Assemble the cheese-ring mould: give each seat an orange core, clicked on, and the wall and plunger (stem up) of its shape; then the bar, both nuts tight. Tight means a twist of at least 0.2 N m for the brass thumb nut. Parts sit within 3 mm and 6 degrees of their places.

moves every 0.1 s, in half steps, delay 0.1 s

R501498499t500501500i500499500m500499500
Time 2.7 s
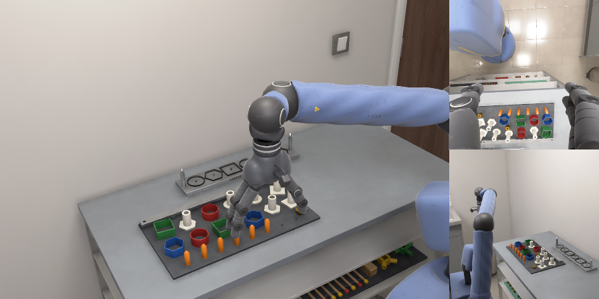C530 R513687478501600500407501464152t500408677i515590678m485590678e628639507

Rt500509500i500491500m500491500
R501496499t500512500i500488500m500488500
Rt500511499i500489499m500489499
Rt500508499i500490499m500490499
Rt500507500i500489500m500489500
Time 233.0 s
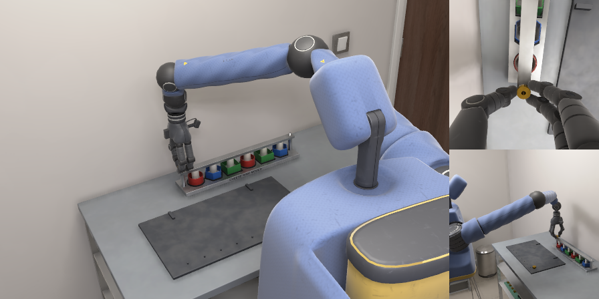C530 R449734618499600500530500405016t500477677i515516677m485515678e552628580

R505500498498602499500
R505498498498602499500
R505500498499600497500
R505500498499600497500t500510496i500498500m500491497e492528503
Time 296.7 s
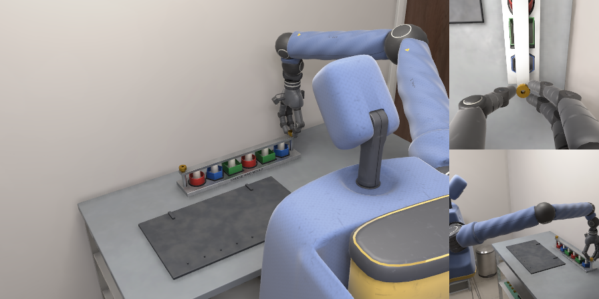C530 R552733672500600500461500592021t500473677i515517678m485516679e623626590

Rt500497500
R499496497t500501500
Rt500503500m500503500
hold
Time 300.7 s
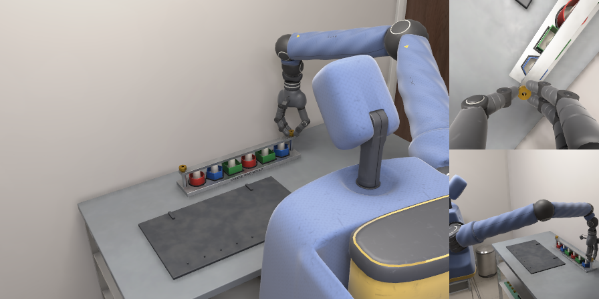C530 R552734671500600500415500553013t500479675i515512676m485517678e622622589

R502494501500514500500
R502494501500514500500
R502494501500514500500
R499496497500498500500
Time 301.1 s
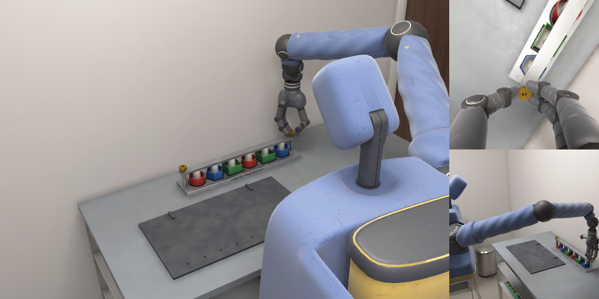C530 R552734671500600500420500560013t500479675i515512676m485517678e622623589

hold
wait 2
R501496498500502500500
hold
R501496498500506500500
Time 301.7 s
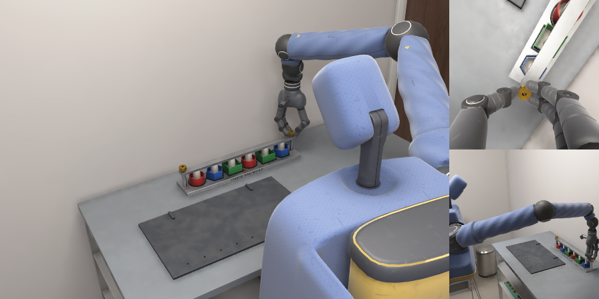C530 R552734671500600500418500558013t500479675i515512676m485517678e623623589

R501496498500510500500t500528486i500483492m500473488
hold
hold
hold
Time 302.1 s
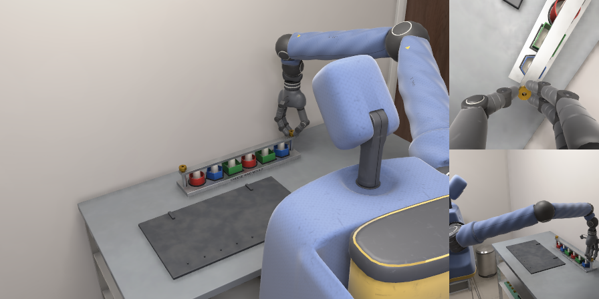C530 R552734671500600500420500561013t500479675i515512676m485517678e623624589

R501496498500500500500t500518493i500490496m500483494
R501496498500496500500t500503499i500498499m500497499
Rt500499500i500501500m500501500
Rt500498500i500502500m500502500
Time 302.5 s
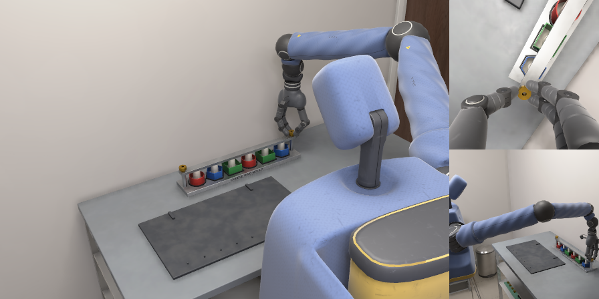C530 R552734671500600500419500559016t500477676i515513677m485519678e623623589

Rt500497500i500503500m500503500
Rt500494500i500509500m500508500
Rt500492500i500514500m500510499
R499494497t500495501i500515501m500507500
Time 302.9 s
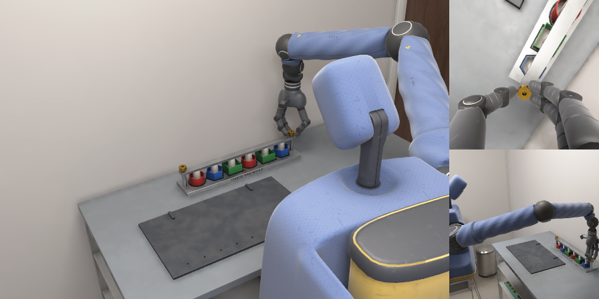C530 R552734671500600500419500559029t500471676i515521677m485525678e623624589

R497480497t500499501i500507501m500503500
R498460495t500496500i500506500m500505500
R499434493t500488500i500512500m500513500
R499416487t500480500i500520500m500521500e491460485
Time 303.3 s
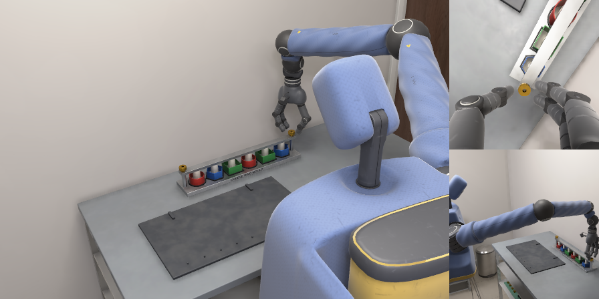C530 R552726671500600500419500559045t500465676i515533678m485533678e623620588

R498408462t500483500i500518500m500518500e503444477
R498410441t500489500e515430467
R499420433e522436468
R500432435e521456474
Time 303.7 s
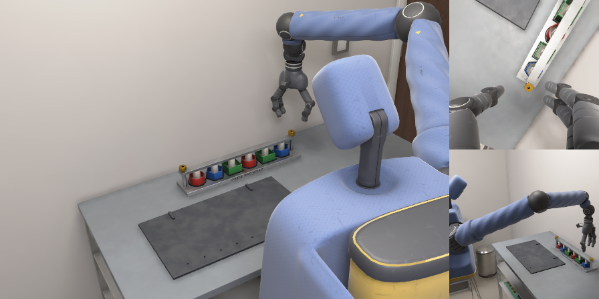C530 R552710663500600501419499559078t500449677i515549678m485549678e626609583

R500454452
R499470470
R500484485
R499492493
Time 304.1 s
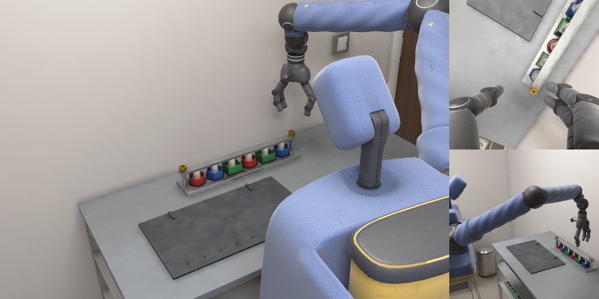C530 R552701654500600501420499559080t500448677i515550678m485550678e632601577

hold
hold
hold
hold
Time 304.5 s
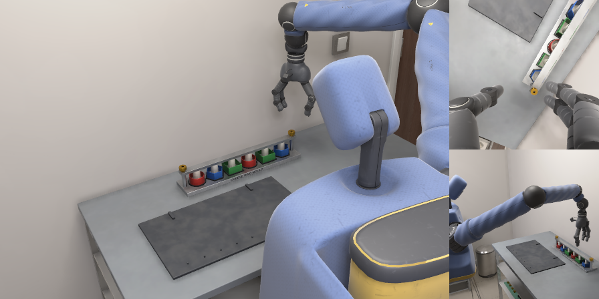C530 R552701654500600500419500559080t500448677i515550678m485550678e631601577

hold
hold
hold
hold
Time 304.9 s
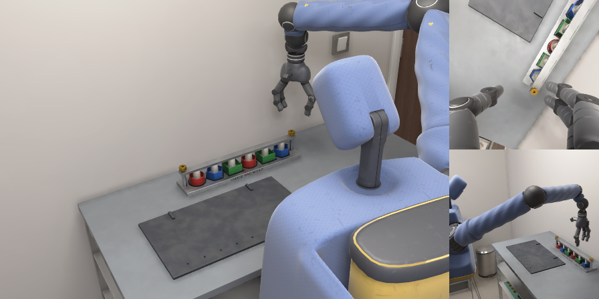C530 R552701654500600500419500559080t500448677i515550678m485550678e631601577

done
